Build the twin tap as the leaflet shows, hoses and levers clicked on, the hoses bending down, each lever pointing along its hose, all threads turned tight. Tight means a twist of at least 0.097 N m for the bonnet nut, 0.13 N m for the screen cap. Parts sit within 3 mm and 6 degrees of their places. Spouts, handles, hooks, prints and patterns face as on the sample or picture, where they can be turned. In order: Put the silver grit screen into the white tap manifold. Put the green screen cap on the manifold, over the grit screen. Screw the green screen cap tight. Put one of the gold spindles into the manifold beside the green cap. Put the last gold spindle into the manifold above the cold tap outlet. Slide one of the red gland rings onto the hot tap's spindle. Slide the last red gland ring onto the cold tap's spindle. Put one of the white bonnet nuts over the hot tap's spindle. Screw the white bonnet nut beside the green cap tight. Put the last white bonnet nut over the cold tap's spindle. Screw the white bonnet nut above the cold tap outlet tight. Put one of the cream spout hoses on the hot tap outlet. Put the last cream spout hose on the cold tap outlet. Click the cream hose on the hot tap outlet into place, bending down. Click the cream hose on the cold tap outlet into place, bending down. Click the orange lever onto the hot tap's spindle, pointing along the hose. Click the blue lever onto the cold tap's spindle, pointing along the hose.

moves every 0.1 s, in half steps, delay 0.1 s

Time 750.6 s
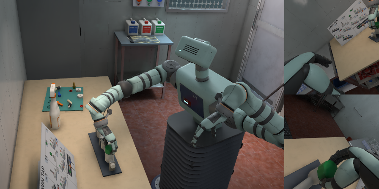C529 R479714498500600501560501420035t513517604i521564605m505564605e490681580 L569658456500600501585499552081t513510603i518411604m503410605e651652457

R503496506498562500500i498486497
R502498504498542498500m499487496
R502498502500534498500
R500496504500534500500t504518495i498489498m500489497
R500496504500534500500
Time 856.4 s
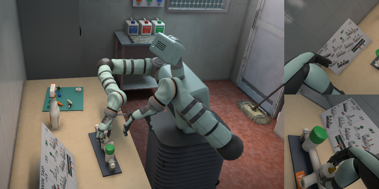C529 R471718520501600500433500426029t512518604i520560605m506561605e462663607 L509658462501600500596499529081t513510603i518411604m503410605e589653442

R500496502502584502500t501508498i499496499m500495499
R500496502500566502500t499500500i500499500m500499500
R502496504500544502500t500499500i500501500m500501500
R502496504502520500500t500499500i500502500m500502500
R502496502502494500500t500499500i500503500m500502500
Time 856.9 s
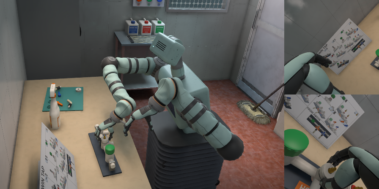C529 R471718520500600499401500485032t512516604i520561605m506562605e469653591 L509658462501600500596499529081t513510603i518411604m503410605e589652442

R502496502500468500500t500498500i500503500m500503500
R500498504500442500500t500495500i500505500m500506500
R500498504500422500500i500505500m500504500
R500498502500410500500
R500498502498406500500t501498500
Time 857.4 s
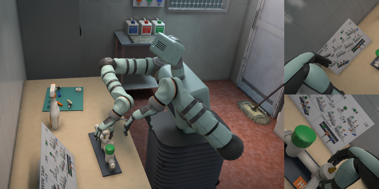C529 R471718520500600501414500449042t512512604i520567605m506567605e464659600 L509658462501600500596499529081t513510603i518411604m503410605e589652442

R502496502498406498500
R502496502500406498500
R500496502500406500500
R500496502498406498500m499501500
R500498502498406498500
